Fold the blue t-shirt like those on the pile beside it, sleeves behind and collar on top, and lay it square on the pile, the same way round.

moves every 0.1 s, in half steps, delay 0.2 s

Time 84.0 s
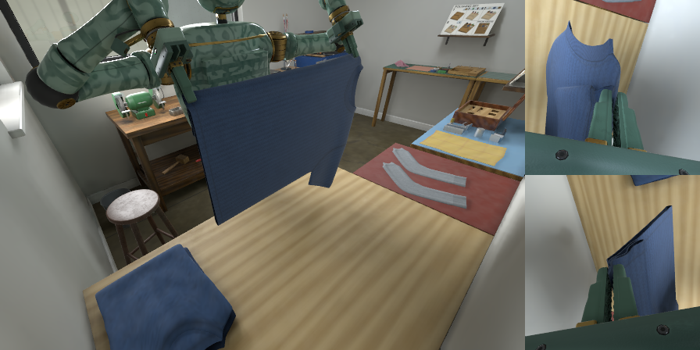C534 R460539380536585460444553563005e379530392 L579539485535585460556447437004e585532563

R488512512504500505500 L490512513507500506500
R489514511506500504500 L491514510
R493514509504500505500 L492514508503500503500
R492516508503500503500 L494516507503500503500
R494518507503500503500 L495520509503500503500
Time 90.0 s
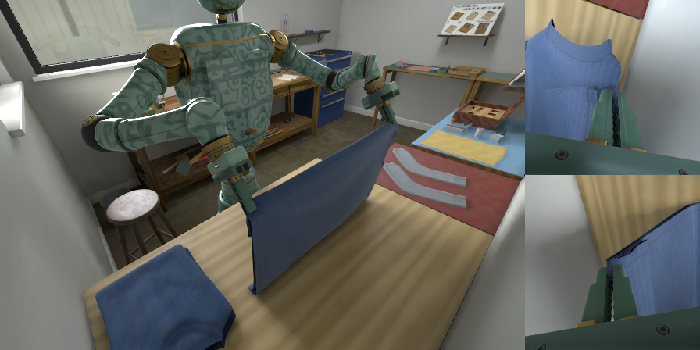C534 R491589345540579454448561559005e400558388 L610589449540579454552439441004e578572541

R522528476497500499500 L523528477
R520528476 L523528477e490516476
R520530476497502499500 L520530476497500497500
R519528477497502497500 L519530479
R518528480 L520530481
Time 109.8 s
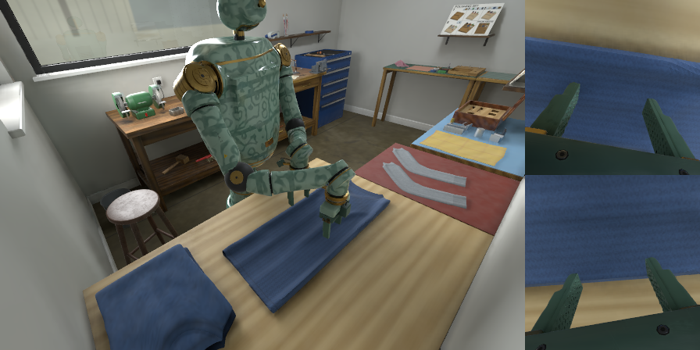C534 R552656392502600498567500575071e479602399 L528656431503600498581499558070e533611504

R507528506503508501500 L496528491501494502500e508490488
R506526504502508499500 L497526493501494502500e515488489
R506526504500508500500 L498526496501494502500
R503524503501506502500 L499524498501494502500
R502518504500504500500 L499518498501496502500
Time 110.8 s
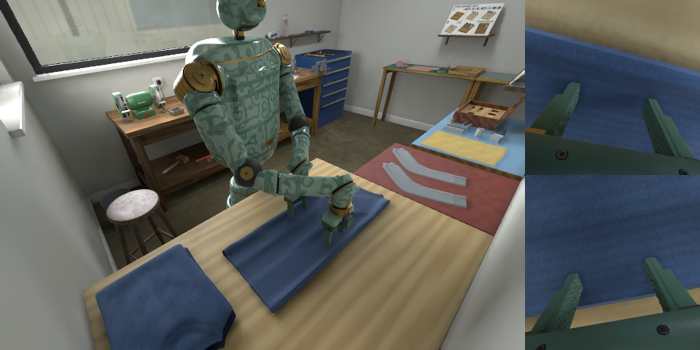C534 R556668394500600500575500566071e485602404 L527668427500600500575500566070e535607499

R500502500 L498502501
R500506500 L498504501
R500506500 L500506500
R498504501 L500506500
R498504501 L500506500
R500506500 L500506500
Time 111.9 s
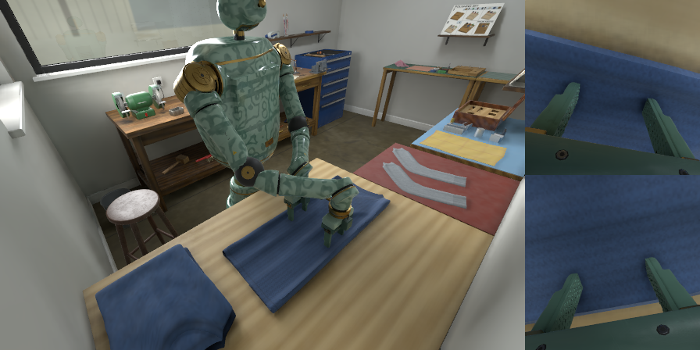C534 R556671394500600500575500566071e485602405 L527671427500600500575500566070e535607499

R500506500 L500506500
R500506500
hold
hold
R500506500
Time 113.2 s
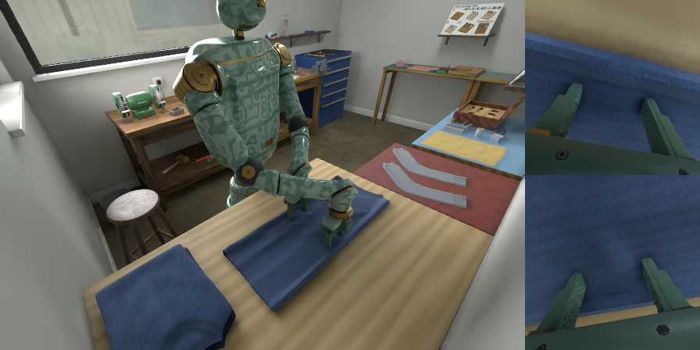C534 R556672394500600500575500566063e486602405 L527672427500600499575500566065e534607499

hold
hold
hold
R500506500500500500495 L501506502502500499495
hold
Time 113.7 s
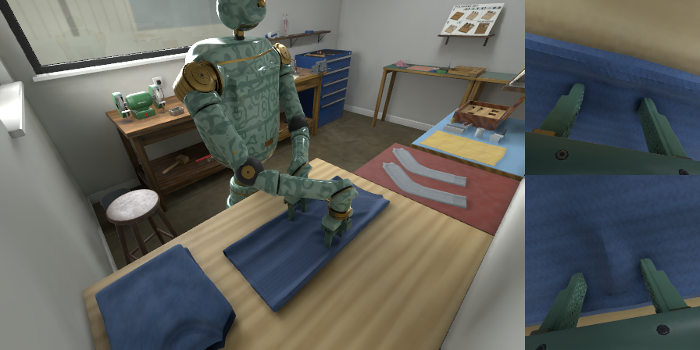C534 R556672394500600500575500566060e486602405 L527672427500600499575500566061e534607499

L501506502502500499497
hold
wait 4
L501506502501498502503
hold
hold
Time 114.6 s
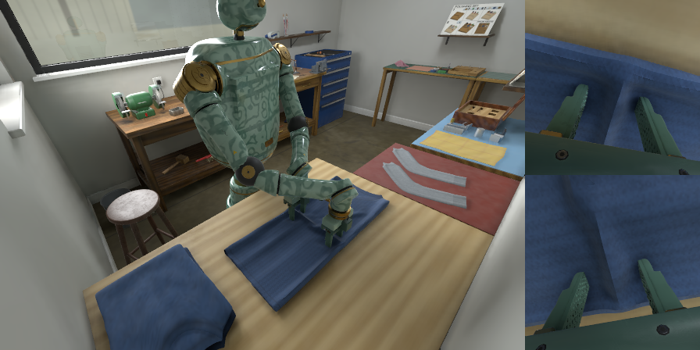C534 R556672394500600500575500566056e486602405 L527672427500600500576500566053e534607499

L502506504502500499497
hold
L501506502
R498504501
L501506502500500500500
R500506500
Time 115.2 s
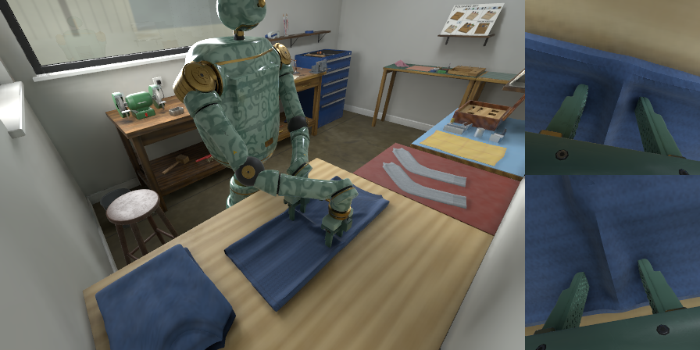C534 R556672394500600500575500566056e486602405 L527672427500600500575500566053e534607498

L502506504500500500503
hold
L501506502502500499497
hold
hold
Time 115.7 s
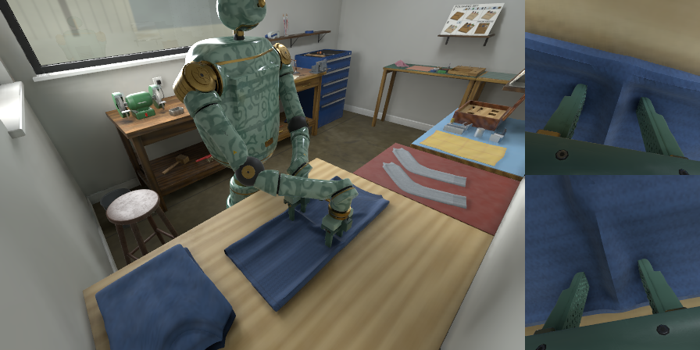C534 R556672394500600500575500566056e486602405 L527672427500600500575500566053e534607499

hold
L501508502
hold
L501506502500500500503
hold
L502506504502500499497
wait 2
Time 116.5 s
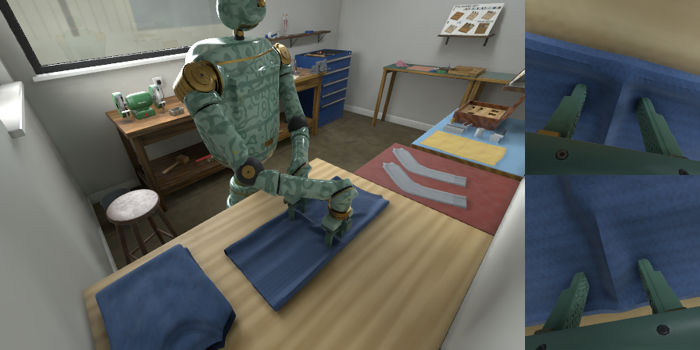C534 R556672394500600500575500566056e486602405 L527672427500600499575500566056e534607499

hold
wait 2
L501508502500500500503
hold
L502506504502500499497
hold
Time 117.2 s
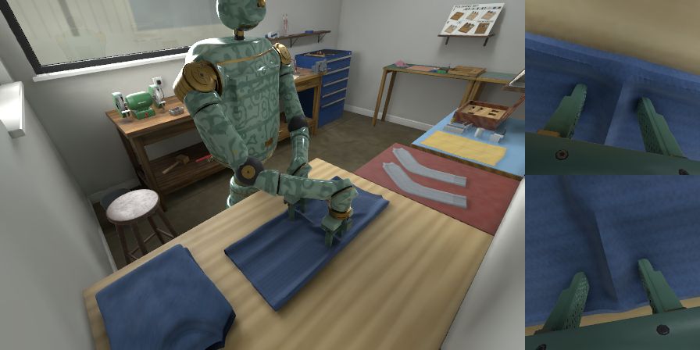C534 R556672394500600500575500566056e486602405 L527672427500600499576500566056e534607499

hold
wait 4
L501506502501498502503
hold
L501508502502500499497
hold
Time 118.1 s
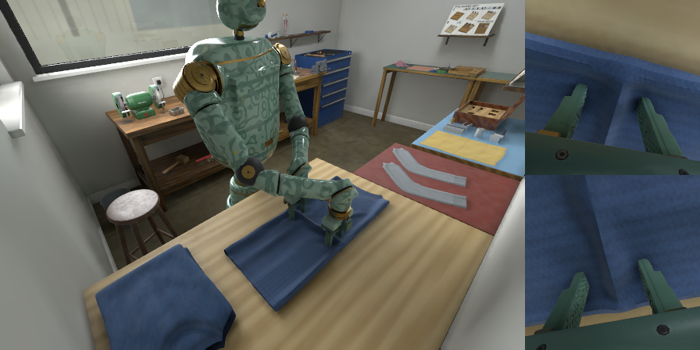C534 R556672394500600500575500566056e486602405 L527672427500600499575501566056e534607499

L502506504
hold
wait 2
R498506501500500500495 L501506502500500500497
hold
hold
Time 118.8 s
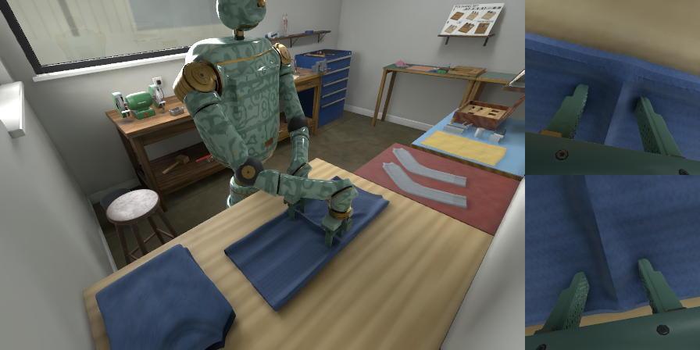C534 R556672394500600500575500566056e486602405 L527672427500600500575500566053e534607499

R500506500500502500497
hold
hold
R498506501502500499497 L503508503502500499495
hold
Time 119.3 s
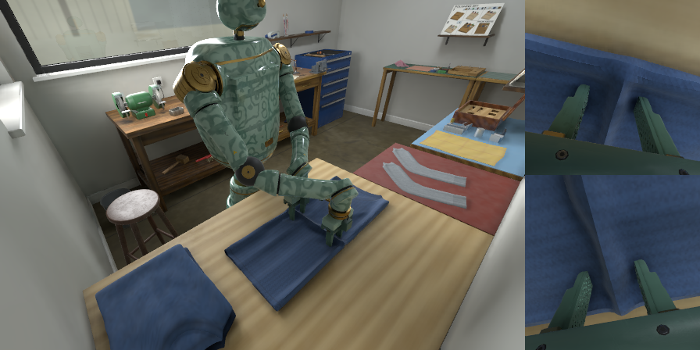C534 R556672394500600500575500566048e486602405 L527672427500600499575500566050e534607499

L502506504
L501506502500500500497
hold
hold
R498508501501500502495 L502506504502500499497
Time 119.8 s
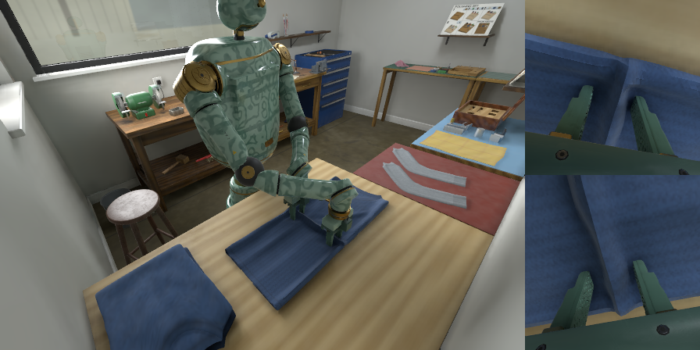C534 R556672394501600500575500566045e486602405 L527672427500600499576500566043e534607499

hold
R498506501500500500500
hold
R497506499500500500494 L501508502500498500495
hold
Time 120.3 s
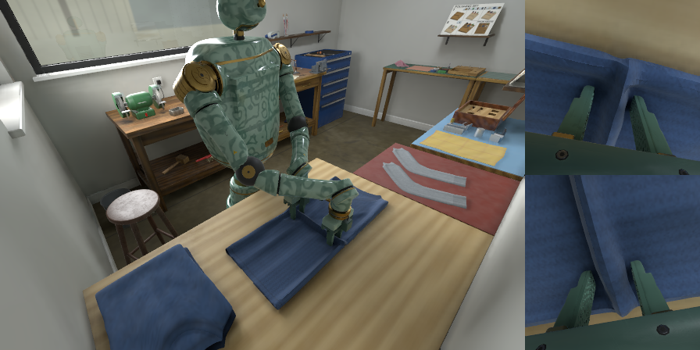C534 R556672394500600500575500566041e486602405 L527672427500600500576500565040e534607499

R498508501500500500495 L501506502503500501494
hold
R498506501500500500495 L501506502500500500495
hold
R498506501501500502497
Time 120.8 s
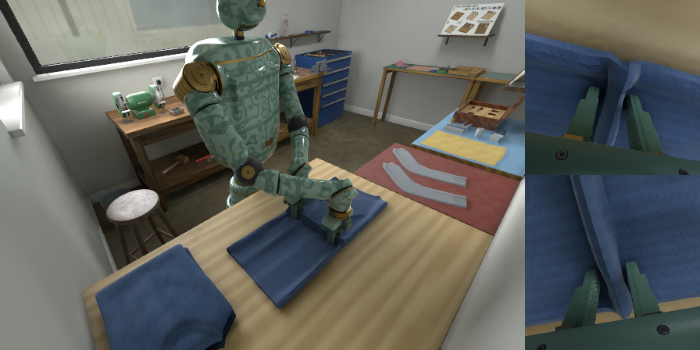C534 R556672394501600500575500566026e486602405 L527671427500600500575500566025e534607499

hold
R497508499500500500497 L502508504502500499495
hold
R497506499500500500490 L502506504502500499490
R498506501501502502490 L503506503500500500490
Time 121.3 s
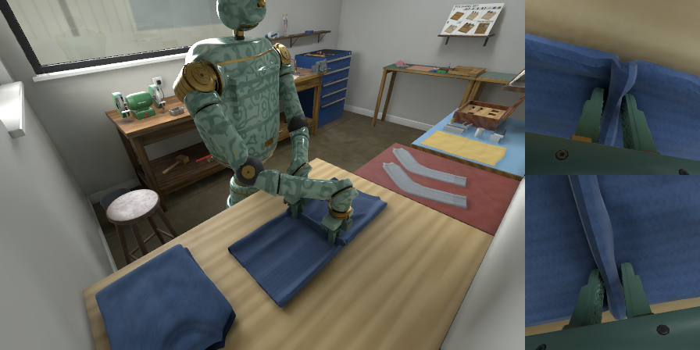C534 R556672394500600500575500566021e486602405 L527672427500600500575500566021e534607499

R498506501501502502494 L501506502500500500494
R498506501500500500494 L501506502502500499494
R497506499
hold
L501506502501498502500
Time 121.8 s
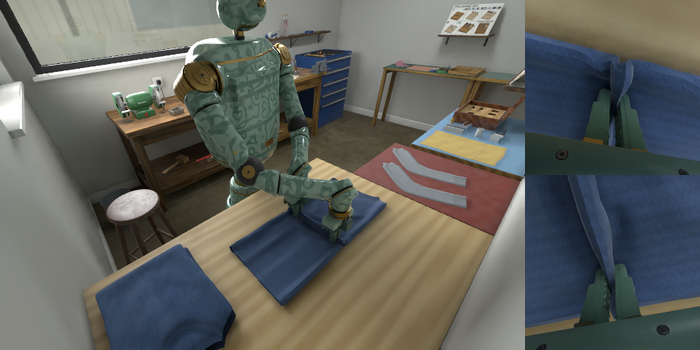C534 R556672394500600500575500566008e486602405 L527671427501600500576500565008e534607499

hold
L501508502500500500500
hold
hold
R497494499 L501496502
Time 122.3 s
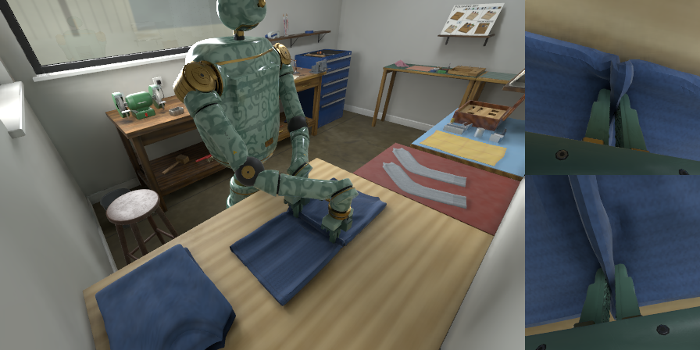C534 R556672394500600500575500566008e486602405 L527672427500600500575500566008e534607499

R497480499 L501482502
R500470500 L500472500
R499464503 L498466501
R498462501 L500464500
R500462500 L500462500
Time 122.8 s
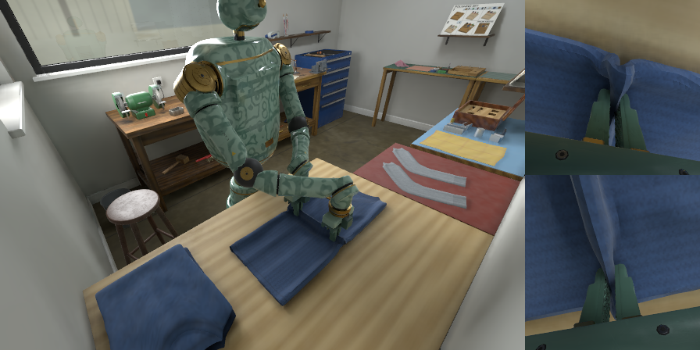C534 R556668394500600500575500566008e485602404 L527668427500600500575500566008e535607499

R502460499 L500460500
R500458500 L501458502
R498454501 L501454502
R498454501 L500454500
R500452500 L500452500502500499500e504492490
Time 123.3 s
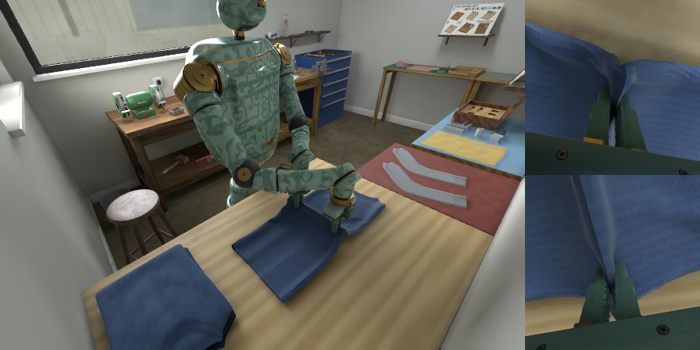C534 R556656394501600500575500566008e483602402 L527656427500600500575500566008e535607499

R500450500501500502500 L500450500e517486489
R500450500 L500450500e525480487
R501450502 L500450500e531476487
R501448502 L500448500e540472486
R500446500500502500500 L503446501503502501500e546464485
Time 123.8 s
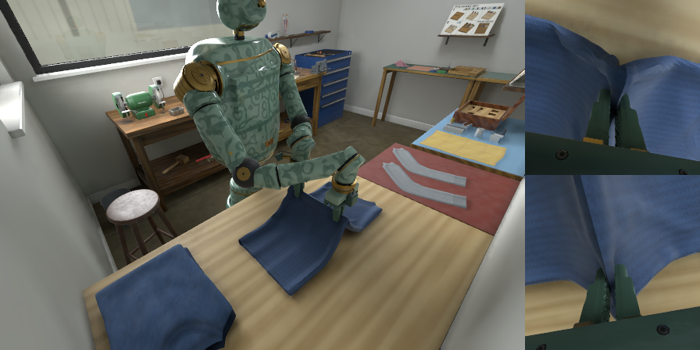C534 R556644394500600500575500566008e484600400 L527644427501600500575500566008e538604497

R500446500 L503446501e548456484
R500446500e508470473 L501444502500502500500e550450485
R497446499501502502500e505460461 L501446502e550446485
R497446499e504452457 L503446501e548440484
R500446500e504448457 L503444501503502501500e545436483
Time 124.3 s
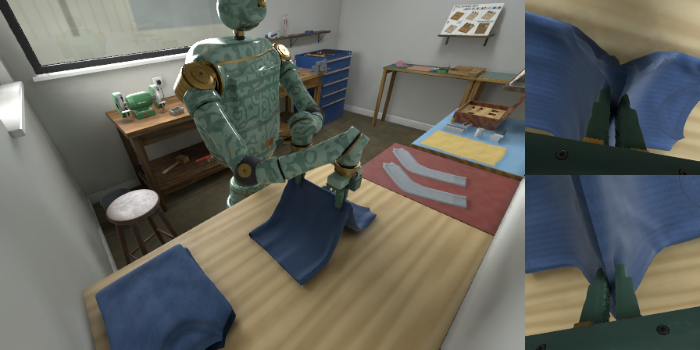C534 R556627394501600500576500565008e486592393 L528627428501600500576499565008e553591492

R500446500502502499500e505446459 L503444501e539434484
R497448499502504499500e502446464 L503448501e534436488
R497448499e506450472 L501448502500502500500
R500450500503502501500e507452475 L501448502
R500450500e505448476 L503448501500502500500
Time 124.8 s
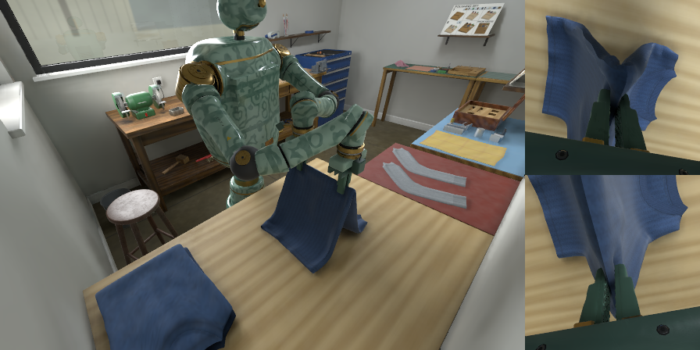C534 R556613394501600500577499563008e487578383 L528613428501600501577498564008e563574489

R499450498500504500500 L503452501502504499500
R499450498 L503452503502504499500
R501454497503506497500 L507454501502506499500
R504456494505510496500 L515456500503510497500
R504460490505512496500 L520460500504512494500e508446492
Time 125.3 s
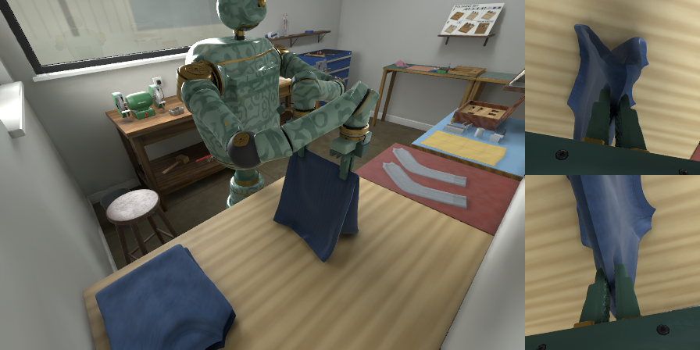C534 R556601393501600501579499562008e488568379 L529601428502600501579498562008e566564487

R505462487506512493500 L522460500506512493500e507444495
R506462489505514491500 L522462500506512493500
R504464490505514491500 L522464500506514493500
R504466490504514494500 L520468500505514491500e502452499
R503472492504512494500 L517472499503512492500e503456501
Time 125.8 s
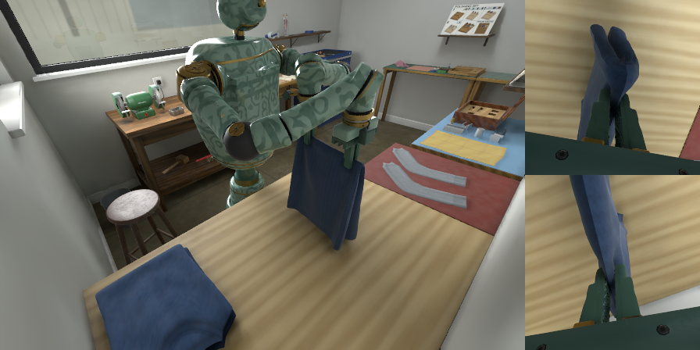C534 R557589390508600505585490551008e486560375 L535589428508600505585491552008e568549485

R502484495 L511482500
hold
hold
R499498503
hold
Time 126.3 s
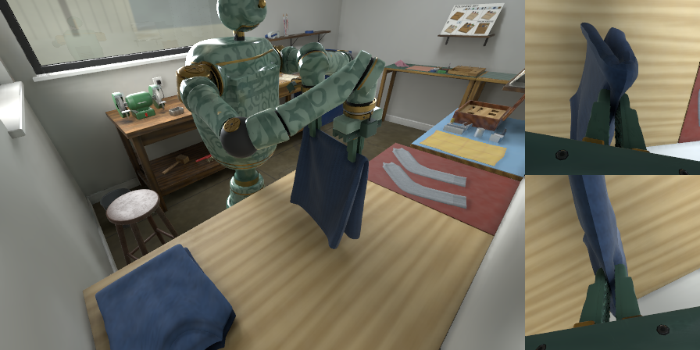C534 R558584388512599507588486546008e486558375 L538584428512599507588486546008e568543485

hold
hold
hold
hold
hold
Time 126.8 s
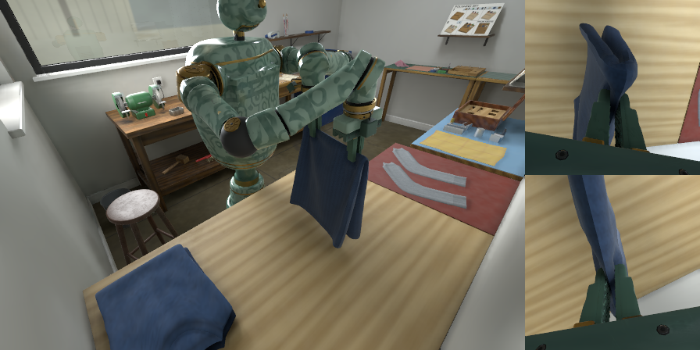C534 R558584389512599507588486546008e486558375 L538584428512599507588486546008e568543485

hold
hold
hold
hold
hold
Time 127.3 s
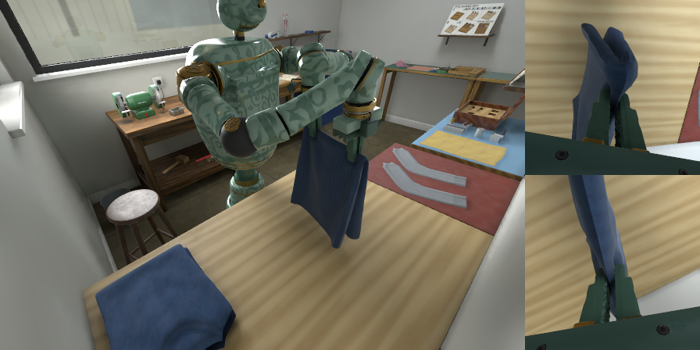C534 R558584389512599507588486546008e486558375 L538584428512599507588486546008e568543485

hold
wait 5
R502498499499504498500 L505498502501504497500
R508496499500508496500 L513498501501506497500
R512494497502508495500 L519496499503506497500e502486504
R516494496502506495500e508508510 L523494499502506495500e503478503
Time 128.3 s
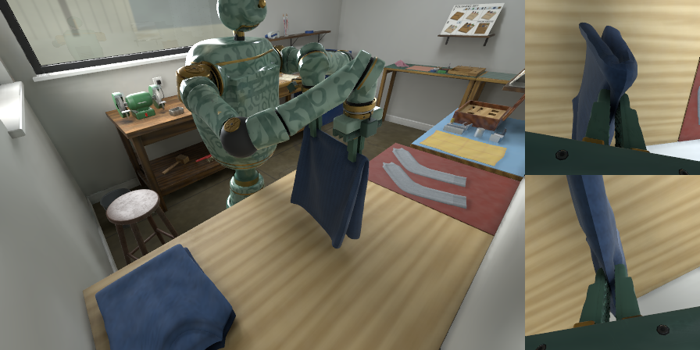C534 R558584388513599506589486544008e486558375 L539584428513599507589485544008e568543485

R519492494504506494500 L530492498501508493500
R523492493503510492500 L534490499503510492500
R527490493502512490500 L540490498504510490500
R529488492502510490500 L542490498504512490500e502478504
R531486491504512488500 L547488498504512490500e506484508
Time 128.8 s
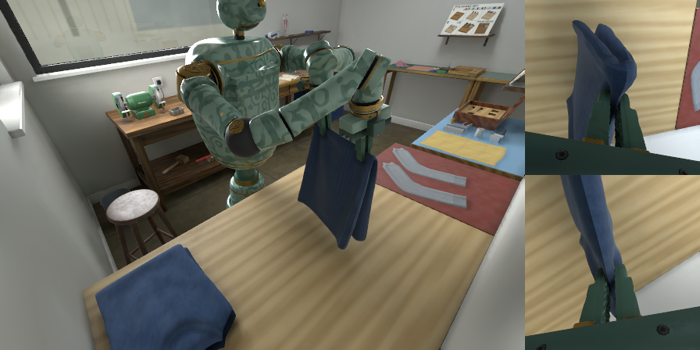C534 R565582386520598508591478536008e489560377 L548582427520598508591478536008e569539487

R533486491504514488500 L551486498504512488500e504494505
R537488489504514488500 L557486496504514488500e506490508
R537484489503514486500 L559484495503514486500e503482507
R537488491503514486500 L557488496505514485500e502496506
R537484489502516484500 L557486496505516485500e504506505
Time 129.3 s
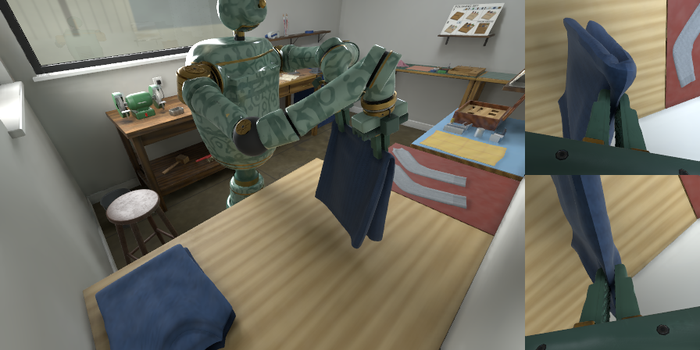C534 R574579383531595508592468524008e493560380 L563579425532594509591467524008e570535489

R537488491503516486500 L559488495503516486500e508510508
R540486488503514486500 L560486494501514487500e508500510
R539484490502514484500 L560486494503514486500
R536486492502516484500 L559486495502516484500
R536486492500514485500 L554486495500514485500
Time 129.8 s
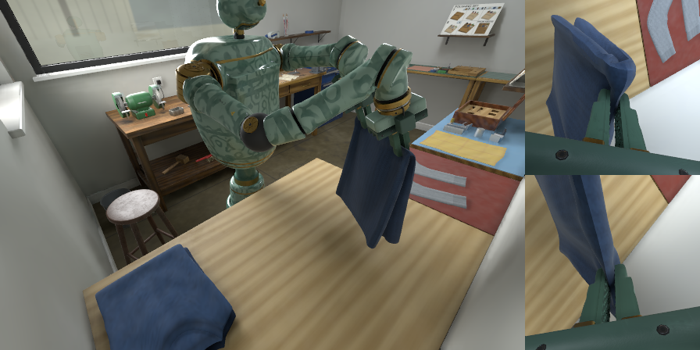C534 R585575380544589506589455510008e497560383 L580576423545589506589455511008e572537490

R534486492501514487500 L552488494501512487500
R532486493499514487500 L550488494501512487500
R528488495499512487500 L545490494499512487500
R524490494500510489500 L542490496500512489500
R522490495500510489500 L535490496501510491500
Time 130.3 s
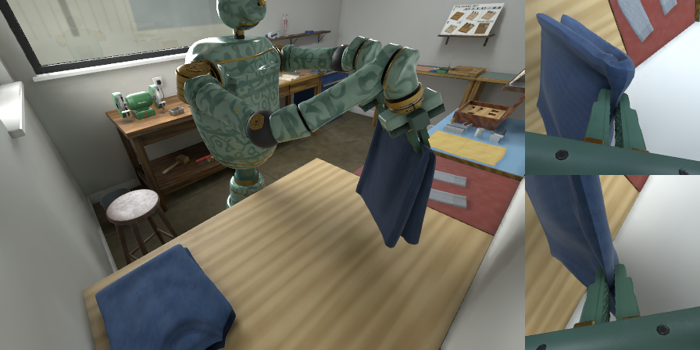C534 R594572377555583499583445499007e500559386 L595573421555583500583445500007e573541492

R520492496499508492500 L531492496499508492500
R516494498500506494500 L524492496499508492500
R513492499500506494500 L519494499500506494500
R508494499 L514494498500504496500
R504496498500502496500
